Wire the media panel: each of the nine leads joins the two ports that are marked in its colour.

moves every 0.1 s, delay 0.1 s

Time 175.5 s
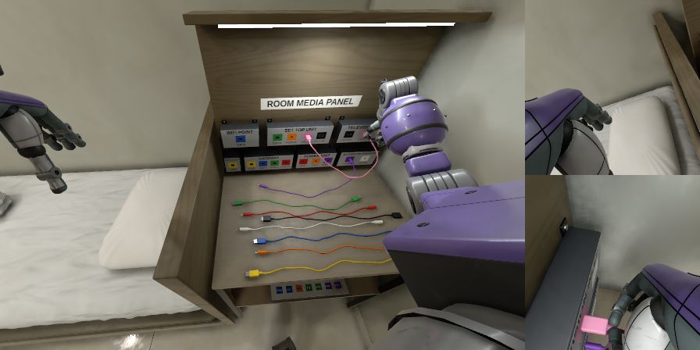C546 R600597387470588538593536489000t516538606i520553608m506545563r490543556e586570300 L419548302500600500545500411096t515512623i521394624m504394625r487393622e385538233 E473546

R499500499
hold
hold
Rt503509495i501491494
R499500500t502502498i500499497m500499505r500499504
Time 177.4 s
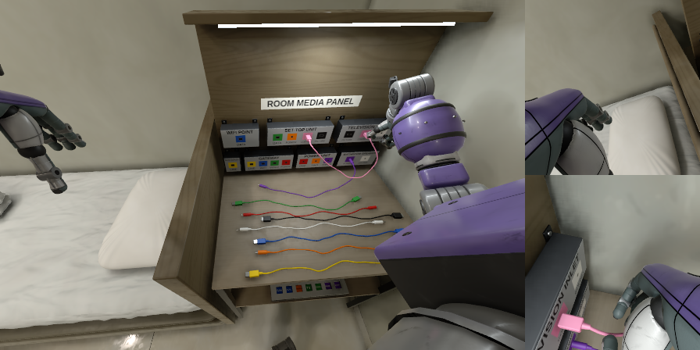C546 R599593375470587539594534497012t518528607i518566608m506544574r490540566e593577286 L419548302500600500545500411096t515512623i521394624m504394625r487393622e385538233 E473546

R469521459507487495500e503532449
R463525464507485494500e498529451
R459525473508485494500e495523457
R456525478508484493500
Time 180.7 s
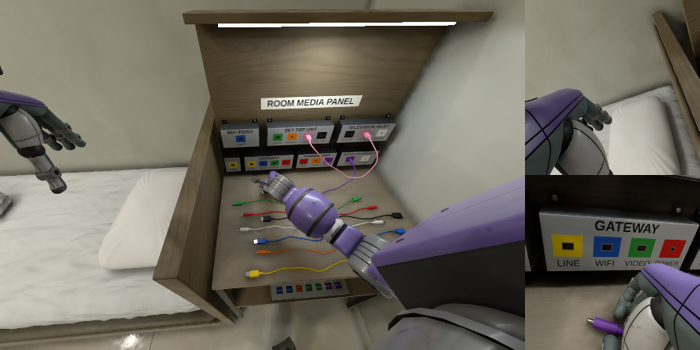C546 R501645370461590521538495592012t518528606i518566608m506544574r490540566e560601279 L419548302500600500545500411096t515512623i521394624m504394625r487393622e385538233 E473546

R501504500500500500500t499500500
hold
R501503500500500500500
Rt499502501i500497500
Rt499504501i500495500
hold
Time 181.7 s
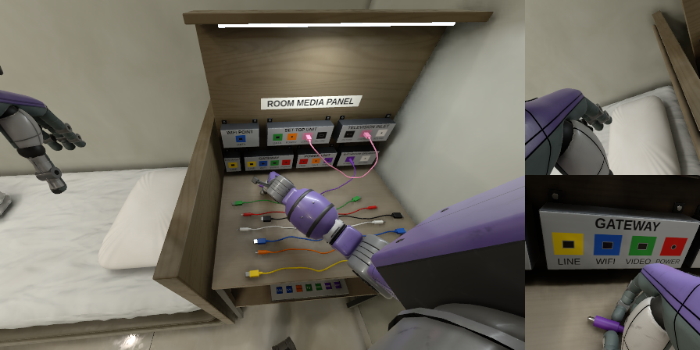C546 R501646370461589521538495592004t518532606i518559608m506544574r490540566e561601279 L419548302500600500545500411096t515512623i521394624m504394625r487393622e385538233 E473546

Rt499503500i501495500
Rt499501500i500498499
Rt500507497i501493495m500500498r500500498
Rt500512493i502488491m500500497r500500497
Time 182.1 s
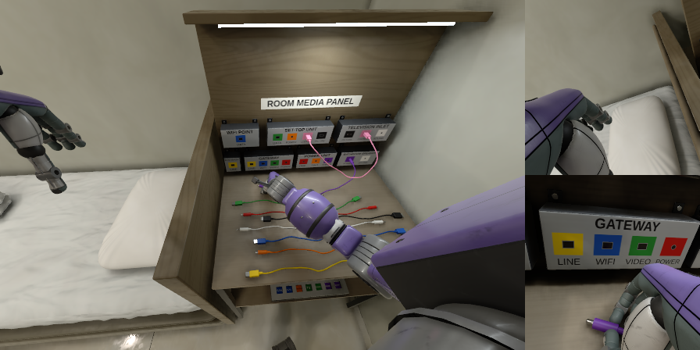C546 R501646370461589521538495592002t518533606i519556608m506544574r490540566e561601279 L419548302500600500545500411096t515512623i521394624m504394625r487393622e385538233 E473546

Rt501514492i503487491m500500497
Rt501514493i503486492m500500497r500500497
Rt501515493m500500497r500500497
Rt501514493i503486492m500500497
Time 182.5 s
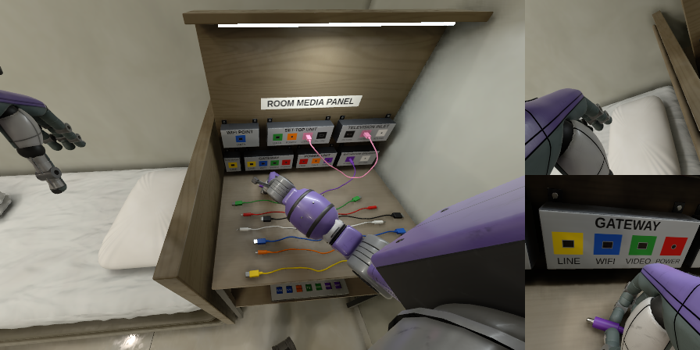C546 R501646370461589521538495592000t519535605i519556607m506544570r490540563e561601279 L419548302500600500545500411096t515512623i521394624m504394625r487393622e385538233 E473546

Rm500500497r500500497
hold
R501501500t501517490i504484489m500500497r500501497
R504494499t502521487i505480485m500500497
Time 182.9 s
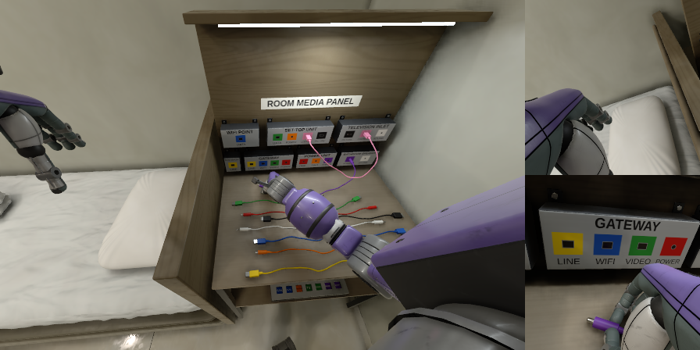C546 R501646370461589521538495592000t519535606i519555608m506544566r490541558e561601279 L419548302500600500545500411096t515512623i521394624m504394625r487393622e385538233 E473546

R510486497r500501498
R523480492499503503500i505480486m500501498r500501498
R536481487497507506500t501517491i504483489m500501498e533494488
R543487485494510509500t501512494i503487492m500501498r500501498
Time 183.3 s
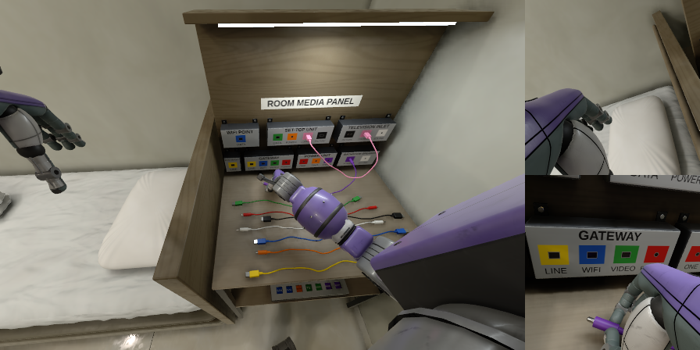C546 R508640367459589522541497591000t519535606i519555608m506545563r490542556e565600277 L419548302500600500545500411096t515512623i521394624m504394625r487393622e386538233 E473546

R542493485493512511500t501514492i503486490r500501499
R538497485493513511500t501516491i503484489
R535498485493514511500
R532499485492514511500t500511494i502488493r499501500
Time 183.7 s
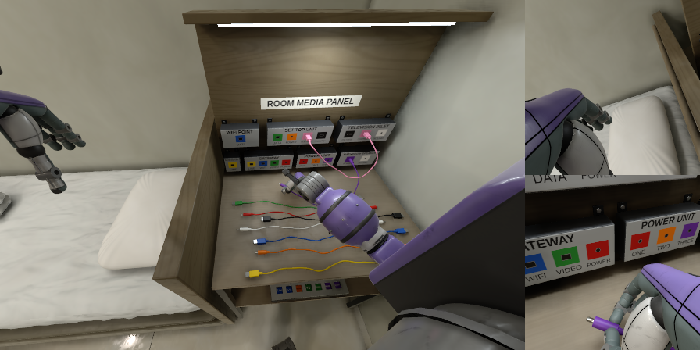C546 R524637361450584522556512582000t518535606i519555608m506545562r490543555e578598270 L419548302500600500545500411096t515512623i521394624m504394625r487393622e385538233 E473546

R528499487492514510500i502489493
R525498487492514510500
R523496485492514510500r500500501e510497484
R521494483492514510500
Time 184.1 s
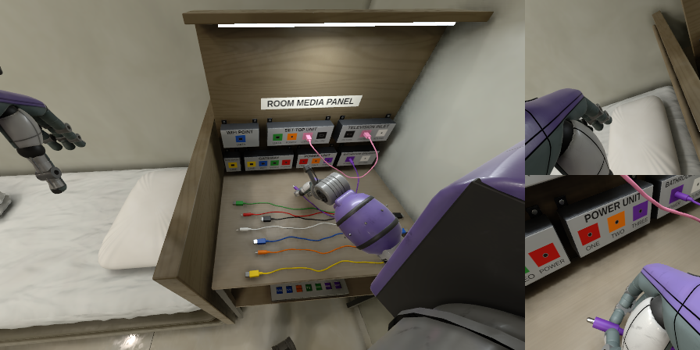C546 R536636354441577524569532565000t518535606i519555608m506545562r489544555e584597260 L419548302500600500545500411096t515512623i521394624m504394625r487393622e385538233 E473546

R520492484492514510500
R520492485491514510500
R523491488491514510500
R525492491492514509500t502512494i503488493m500500501
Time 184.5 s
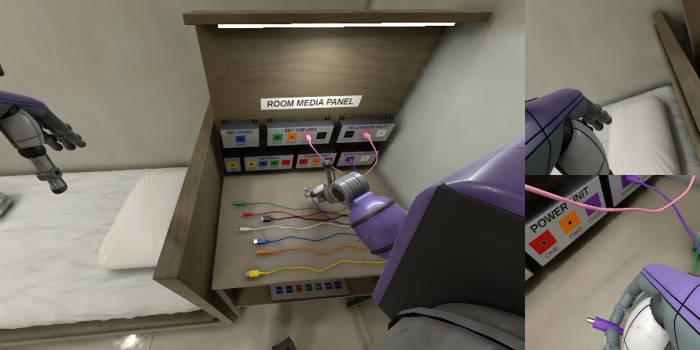C546 R543632349436572527574547548000t518535606i519555608m506545562r489544556e586597256 L419548302500600500545500411096t515512623i521394624m504394625r487393622e385538233 E473546

R528493494492515509500t501511494i502489493
R532494497491515509500
R536495501491515508500
R541495505492515508500
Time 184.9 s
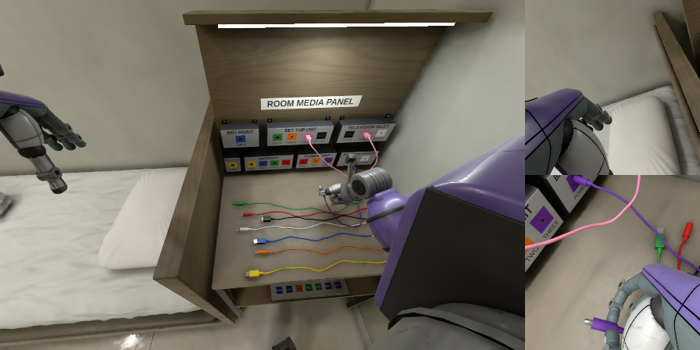C546 R556629347433567532574562526000t517535606i523555608m506545563r489544556e587597253 L419548302500600500545500411096t515512623i521394624m504394625r487393622e385538233 E473546

R541496510492514508500e508493511
R534498518494510506500e507492519
R524499526496507503500t504511494e504493526
R512501531
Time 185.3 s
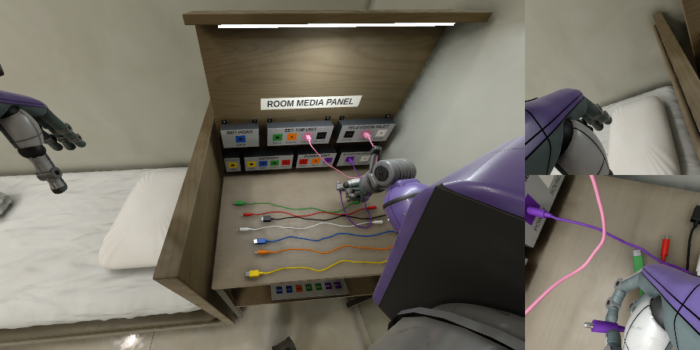C546 R571628354433564538570571506000t516535606i524554608m506545563r489544556e590593260 L419548302500600500545500411096t515512623i521394624m504394625r487393622e385538233 E473546

R503502532t504513493i497488493
R498502533t504513493
R497502534t505515491i499486491
R497502534t504518489i501484489
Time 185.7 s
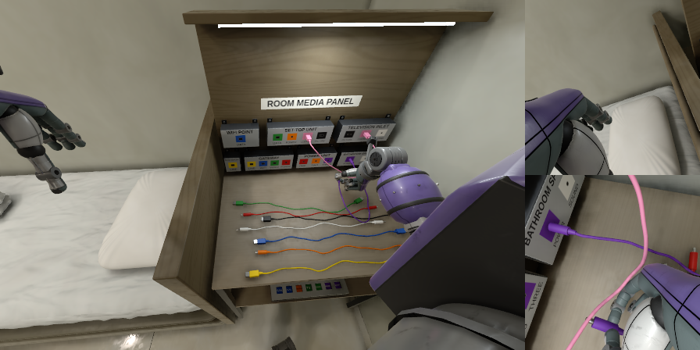C546 R572629367433564538570571505000t519535606i520555608m506545563r489544556e588591273 L419548302500600500545500411096t515512623i521394624m504394625r487393622e385538233 E473546

R498502534t501520488i503482487
R498502531t501522486i505480485
R498502526t502524485i505478483
R498501520
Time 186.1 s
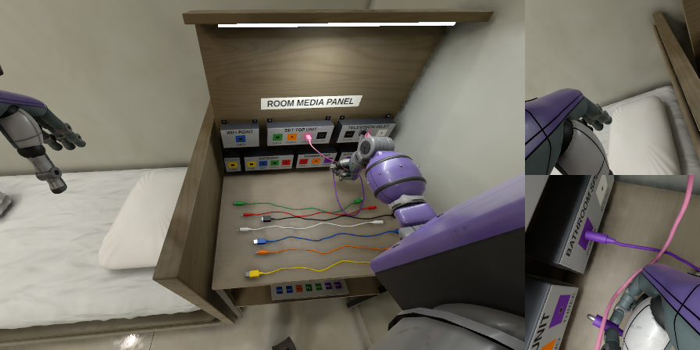C546 R571630380433564538570571505000t519535606i519555608m506545563r489544556e583587285 L419548302500600500545500411096t515512623i521394624m504394625r487393622e385538233 E473546

R499500514t502522486i505479484
R500500508t501518489i504482488m500500499r500500499
Rt501514492i503486491m500501498
Rt501512494i503488493m500500499
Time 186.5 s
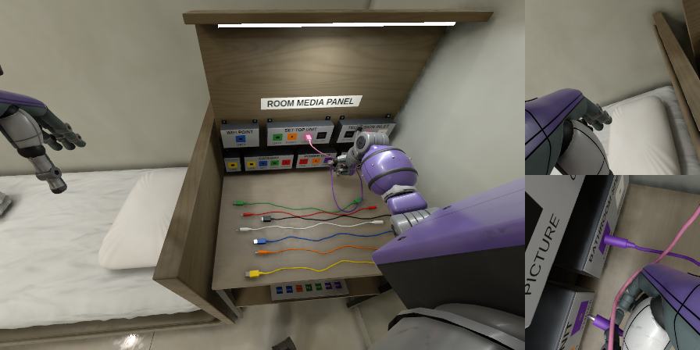C546 R571630384433564538571571505000t518535606i519555609m506545562r489544555e581586289 L419548302500600500545500411096t515512623i521394624m504394625r487393622e385538233 E473546

hold
hold
hold
hold
R500501502500496500500
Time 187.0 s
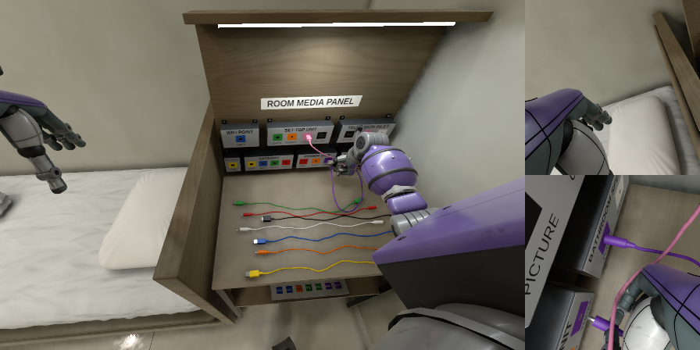C546 R571630384433564538571571505000t518535607i518555609m506545562r489544555e581586288 L419548302500600500545500411096t515512623i521394624m504394625r487393622e385538233 E473546

R499502503500492500500
R500501504
R500500503
R500500502
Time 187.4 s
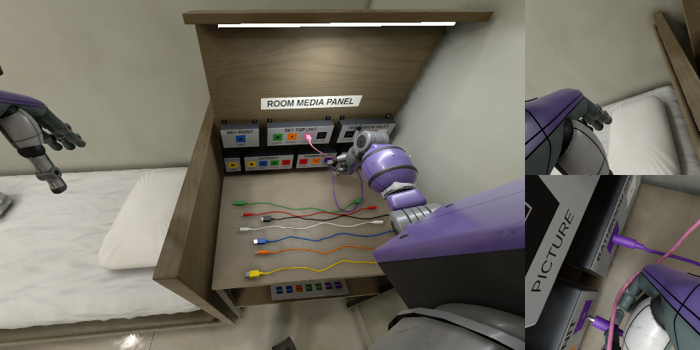C546 R570630385431564533570571510000t518535607i518555609m506545562r489544555e581585290 L419548302500600500545500411096t515512623i521394624m504394625r487393622e385538233 E473546

hold
hold
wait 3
R500500500500499501500
R500500500500498500500
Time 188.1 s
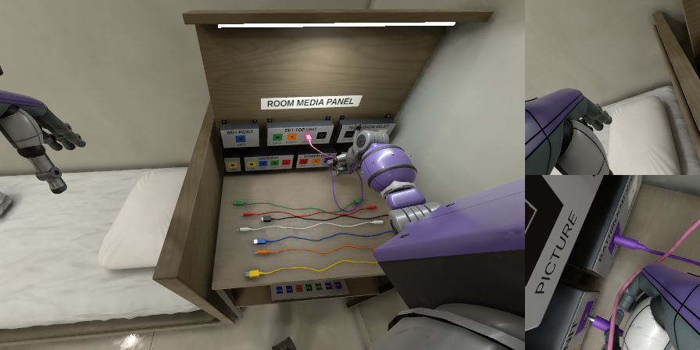C546 R570630385430564533570571510000t518535607i518555609m506545562r489544555e581584291 L419548302500600500545500411096t515512623i521394624m504394625r487393622e385538233 E473546

R500499502
R500500503
R500500504
R500500504
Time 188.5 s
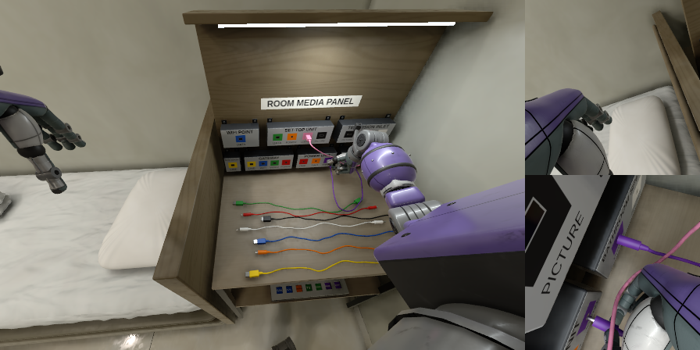C546 R570630386430564532570571511000t518535607i518555609m506545562r489544555e580584292 L419548302500600500545500411096t515512623i521394624m504394625r487393622e385538233 E473546

R500499503t501513493i503486492m500500501r500500501
Rt502516491i504484490
Rt502518489i504482487
Rt503520488i505480486
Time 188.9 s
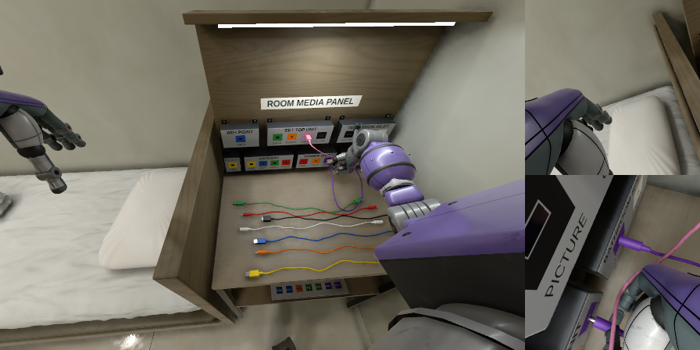C546 R570630387430564532570571511000t517535607i519555609m506545562r489544556e580584292 L419548302500600500545500411096t515512623i521394624m504394625r487393622e385538233 E473546

R500499502t503523485i505478483
R500498503t504524484i506477482
R500498504
R500498505
R500498505
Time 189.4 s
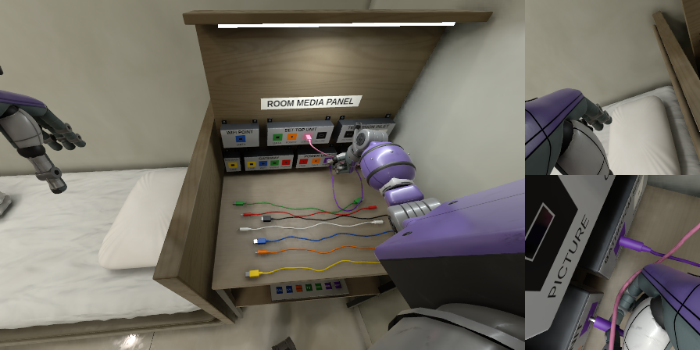C546 R570630387430564532570571511000t517535607i519555609m506545562r489544556e580583293 L419548302500600500545500411096t515512623i521394624m504394625r487393622e385538233 E473546

R500497506
R499497507
R499497507
R499498507
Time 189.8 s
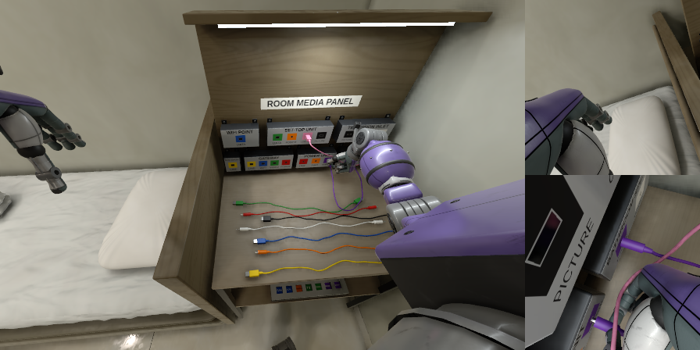C546 R570630388430564532570571511000t516536606i518555609m506545562r489544556e580583294 L419548302500600500545500411096t515512623i521394624m504394625r487393622e385538233 E473546

hold
hold
R498497506
hold
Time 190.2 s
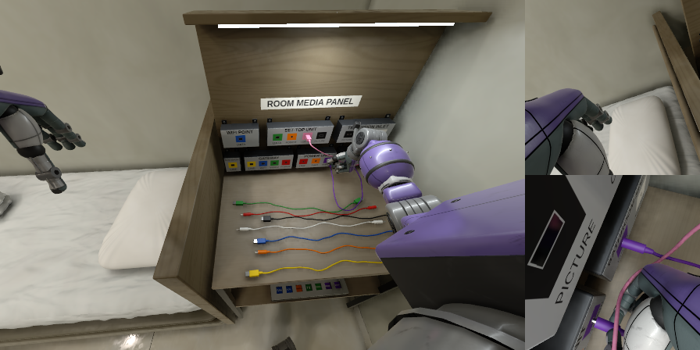C546 R570630388430564532570571511000t516536606i518555609m506545562r489544556e579583294 L419548302500600500545500411096t515512623i521394624m504394625r487393622e385538233 E473546

hold
R498496506
R498495507
R498495508
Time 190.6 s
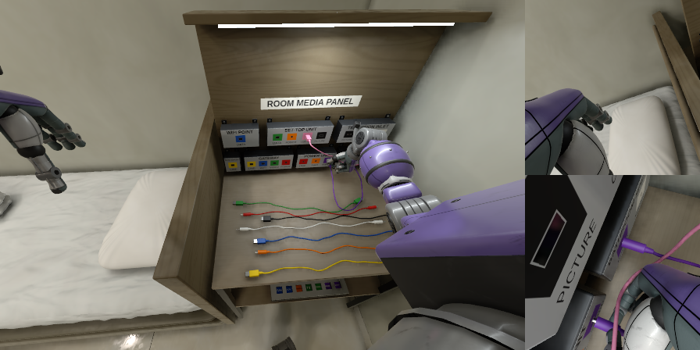C546 R570630388430564532570571511000t516536606i518555609m506545562r489544556e579583294 L419548302500600500545500411096t515512623i521394624m504394625r487393622e385538233 E473546

hold
hold
hold
R499497504t505521486i505479483m500500501r500499501
R499499502t504511493i503489491m500499505r500498504
